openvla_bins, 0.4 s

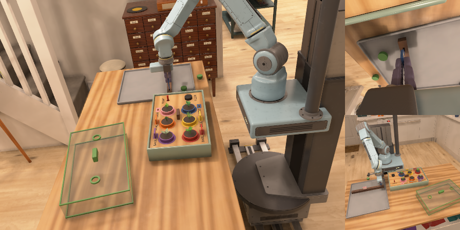R -18 -167 1424, 11 81 57, -99 11 4, 4. Base. Camera 760, -11 -81 -57

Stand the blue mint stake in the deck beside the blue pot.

152 127 76 129 130 128 0 128 128 128
